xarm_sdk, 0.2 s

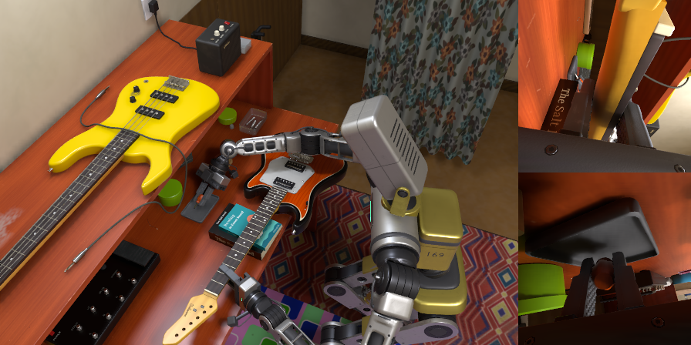R 670 -162 27, 43 62 -66, -82 57 0, 18. L 518 145 85, 78 -63 -1, -3 -5 100, 22. Base. Camera 263 916 1368, 12 -67 -73, -99 -15 -3
right.set_servo_cartesian([669.8, -162.0, 26.6, 179.7, 48.9, -125.0])
right.set_gripper_position(139)
left.set_servo_cartesian([518.1, 144.8, 85.4, 90.7, -3.4, 51.2])
left.set_gripper_position(171)
base.move(0.0, 0.0, 0.0)

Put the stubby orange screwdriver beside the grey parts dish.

right.set_servo_cartesian([669.8, -162.0, 22.6, 179.6, 48.9, -125.1])
right.set_gripper_position(76)
left.set_servo_cartesian([518.1, 145.0, 81.3, 90.7, -3.1, 51.2])
left.set_gripper_position(0)
base.move(-0.2, 0.0, 0.0)
